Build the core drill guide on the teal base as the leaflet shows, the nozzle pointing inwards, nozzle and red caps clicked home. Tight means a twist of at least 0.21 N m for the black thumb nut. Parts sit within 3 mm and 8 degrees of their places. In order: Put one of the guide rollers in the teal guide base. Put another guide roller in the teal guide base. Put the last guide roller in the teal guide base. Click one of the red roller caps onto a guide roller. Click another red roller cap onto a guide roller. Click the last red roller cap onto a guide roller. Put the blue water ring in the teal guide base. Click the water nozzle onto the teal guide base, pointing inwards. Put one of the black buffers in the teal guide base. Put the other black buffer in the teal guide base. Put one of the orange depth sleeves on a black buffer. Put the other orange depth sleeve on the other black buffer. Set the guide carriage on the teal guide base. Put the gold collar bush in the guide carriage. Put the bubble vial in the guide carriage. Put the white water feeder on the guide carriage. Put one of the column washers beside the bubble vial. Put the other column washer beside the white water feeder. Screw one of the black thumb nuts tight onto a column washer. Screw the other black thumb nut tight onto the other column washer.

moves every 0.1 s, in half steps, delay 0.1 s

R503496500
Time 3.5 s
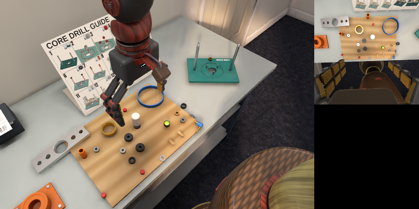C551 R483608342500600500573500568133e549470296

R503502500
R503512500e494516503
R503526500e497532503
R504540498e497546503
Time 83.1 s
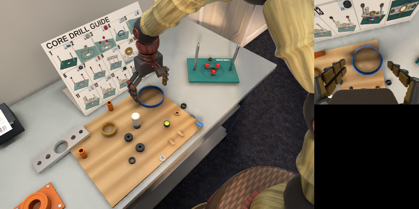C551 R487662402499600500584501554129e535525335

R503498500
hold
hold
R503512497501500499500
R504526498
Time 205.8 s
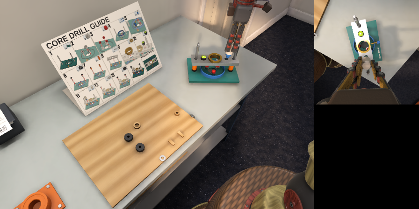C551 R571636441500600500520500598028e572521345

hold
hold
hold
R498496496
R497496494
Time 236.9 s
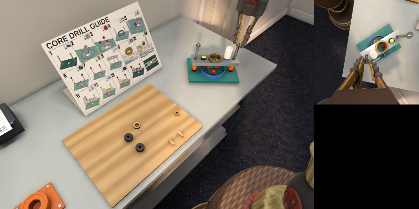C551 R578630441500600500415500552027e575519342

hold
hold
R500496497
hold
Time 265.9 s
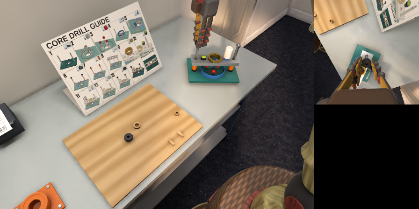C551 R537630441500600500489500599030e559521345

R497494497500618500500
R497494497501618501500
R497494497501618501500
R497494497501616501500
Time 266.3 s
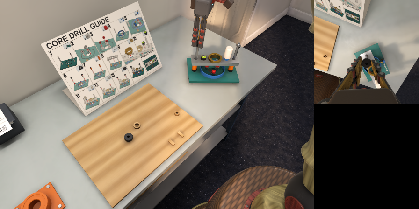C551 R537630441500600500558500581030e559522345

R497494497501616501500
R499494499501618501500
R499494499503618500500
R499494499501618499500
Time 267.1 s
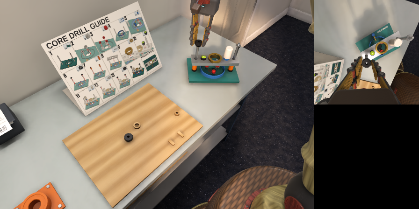C551 R537631441500600500575500434030e559522345

R499494499501618499500
R499494499500618500500
R500494497501616501500
R500494497501616501500
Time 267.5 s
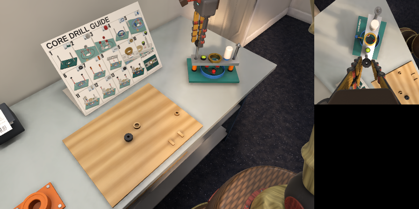C551 R537631441500600500502500400030e559522345

R500494497500618500500
R500494497501618499500
R500492497501616499500
R500492497501608499500
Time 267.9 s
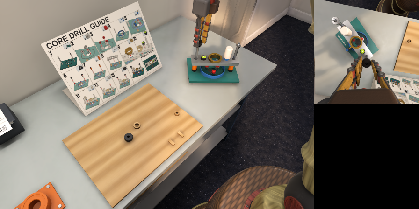C551 R537631441500600500427500431030e559522345

R500492497501570499500
R500492497501528499500
hold
hold
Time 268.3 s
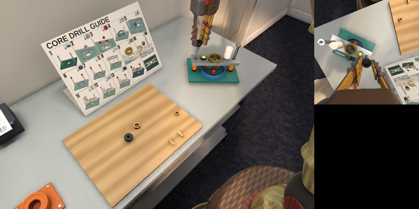C551 R537631441500600500410500457030e559522345

hold
hold
hold
R500488497
hold
hold
R500488497500500500513
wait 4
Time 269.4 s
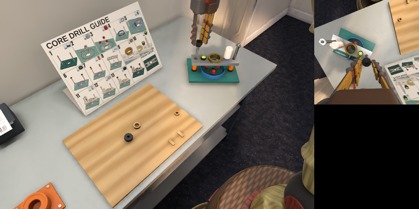C551 R537629441500600500410500457041e559521344

R500502497
hold
R501500496
R500500497503484500500
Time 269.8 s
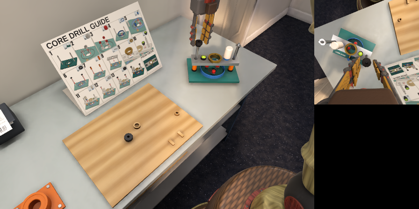C551 R537630441500600500410500457044e559522345

R500500497500442500500
R498496496500402500500
R500496497500386500500
R500496497500384500500
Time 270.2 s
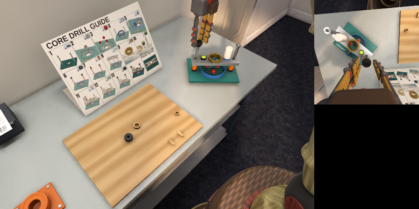C551 R537630441500600500439500420044e559522345

R501496496500384500500
R501496496500382500500
R500496497500382500500
R500498497500384500500
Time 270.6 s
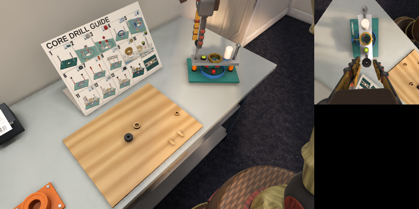C551 R537630441500600500528500404044e559522344

R500498497500384500500
R500496497500384500500
R500496497500384500500
R500496497500384500500
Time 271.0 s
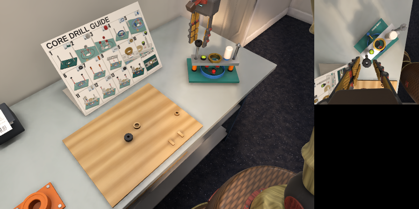C551 R537630441500600500590500456044e559522345

R500496497500384500500
R500496497500384500500
R500496497501382499500
R500496497501382499500
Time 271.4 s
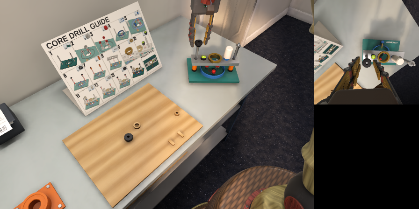C551 R537630441500600500596500527044e559522345

R500496497500384500500
R501496496500384500500
R500496497500384500500
R500496497500384500500
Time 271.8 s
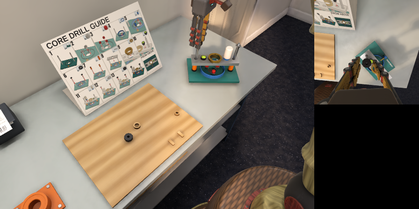C551 R537630441500600500545500589044e559522344

R500498497500384500500
R500498497500384500500
R500496497500384500500
R500494497501382499500
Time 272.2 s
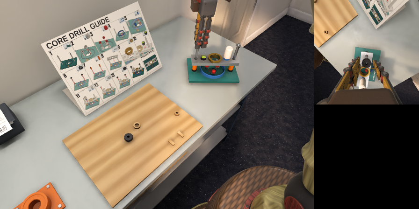C551 R537630441500600500464500593044e559522345

R500496497501382499500
R498496496500384500500
R500496497500384500500
R501496499500402500500
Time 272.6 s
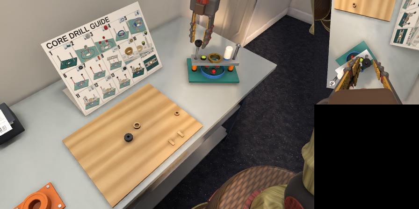C551 R537630441500600500407500536044e559522345

R501496496500444500500
hold
R500496497500498500500
R500496497500500500477
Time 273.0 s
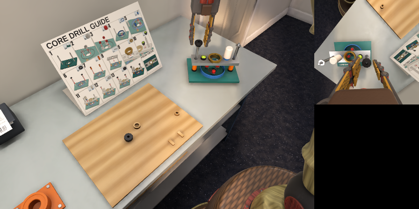C551 R537630441500600500400500501044e559522344

hold
hold
hold
hold
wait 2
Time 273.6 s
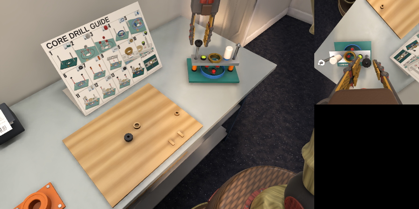C551 R537630441500600500400500501036e559522345

hold
hold
hold
R500496497500518500500
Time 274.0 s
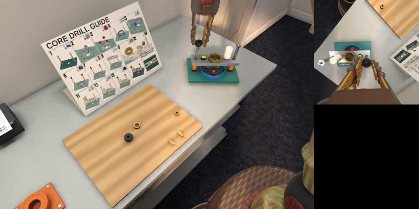C551 R537630441500600500400500502030e559522345

R500496497501560501500
R500496497501598501500
R500496497500614500500
R500496497500616500500
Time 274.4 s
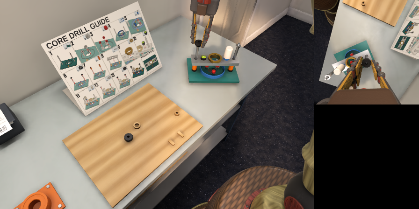C551 R537630441500600500417500556030e559522344

R500496497500616500500
R500496497500616500500
R500496497501618501500
R500496497501618501500
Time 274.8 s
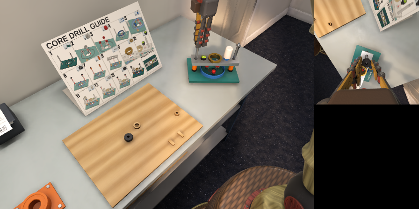C551 R537630441500600500486500599030e559522345

R500496497500616500500
R500496497500616500500
R500496497500616500500
R500496497500618500500
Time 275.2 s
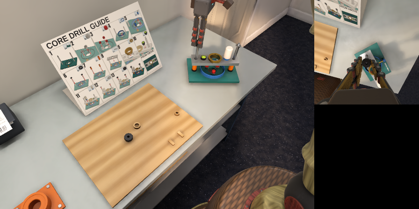C551 R537630441500600500563500577030e559522345

R498496496500618500500
R498496496501616499500
R498496496501616499500
R500496497500616500500
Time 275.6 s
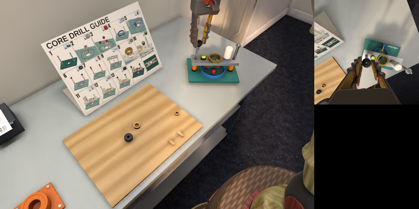C551 R537630441500600500600500505030e559522345

R500496497500618500500
R500496497500618500500
R500496497503616500500
R500496497501616499500
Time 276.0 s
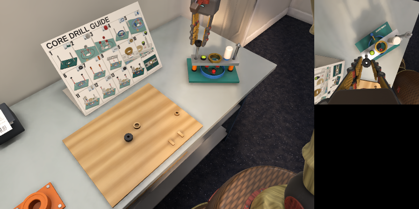C551 R537630441500600500563500423030e559522345

R499494499500616500500
R499494499501618501500
R499494499500618500500
R500494497500616500500
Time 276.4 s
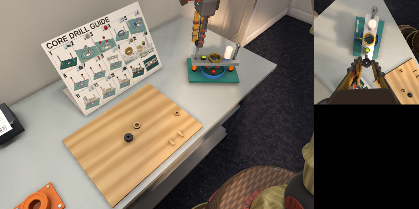C551 R537630441500600500495500400030e559522345

R500494497501616499500
R500494497501618499500
R500494497503618500500
R500494497503600500500
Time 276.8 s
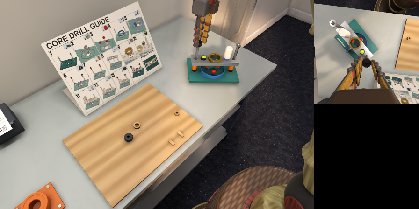C551 R537630441500600500417500444030e559522345

R500494497500556500500
R500494497500518500500
hold
hold
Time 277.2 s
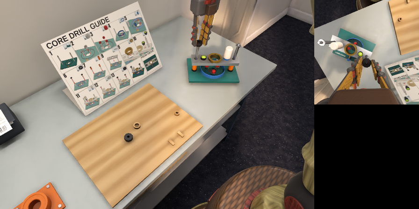C551 R537630441500600500410500457030e559522344

hold
hold
R500496497
hold
hold
R500496497500500500513
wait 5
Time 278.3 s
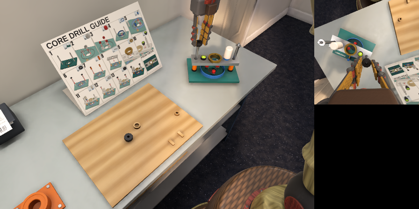C551 R537630441500600500410500457038e559522345

hold
hold
R500496497501484499500
R500496497500442500500
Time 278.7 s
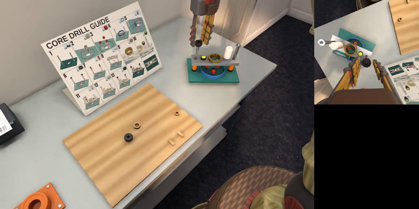C551 R537630441500600500413500450044e559522345

R500496497500406500500
R500498497500390500500
R500496497500388500500
R501496496500388500500
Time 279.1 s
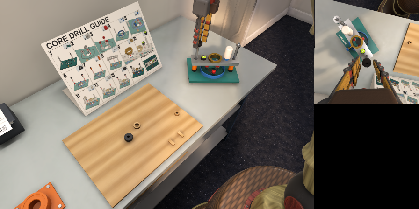C551 R537630441500600500464500407043e559522345

R500496497500388500500
R500496497500386500500
R500496497500386500500
R501496496500388500500
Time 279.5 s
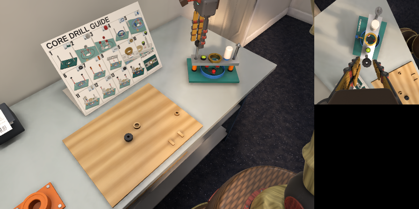C551 R537630441500600500542500409044e559522344

R501496496500388500500
R500496497500388500500
R500496497500388500500
R500498497500388500500
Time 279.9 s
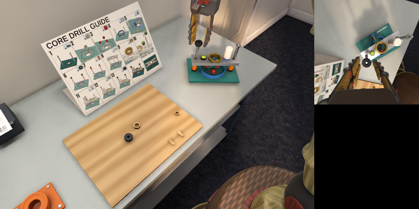C551 R537630441500600500594500467044e559522344

R500496497500388500500
R500496497500388500500
R500496497500386500500
R500496497500386500500
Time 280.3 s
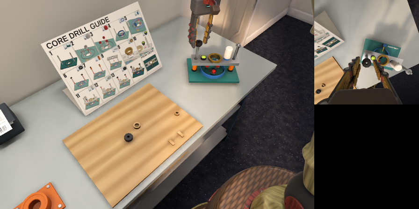C551 R537630441500600500584500554044e559522345

R500496497501388499500
R500496497501388499500
R498498496500388500500
R500496497500388500500
